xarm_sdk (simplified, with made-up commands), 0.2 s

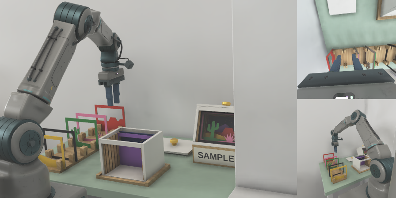R 642 70 1022, -1 0 -100, -100 0 1, 34. Base. Camera -742 -831 1420, 85 46 -23, 46 -88 -7
arm.set_servo_cartesian([641.5, 70.3, 1022.4, 179.7, -0.1, -90.2])
arm.set_gripper_position(266)
base.move(0.0, 0.0, 0.0)

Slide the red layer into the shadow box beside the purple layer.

arm.set_servo_cartesian([678.9, 107.4, 1020.3, 180.0, -0.1, -90.1])
base.move(-0.2, 0.0, 0.0)
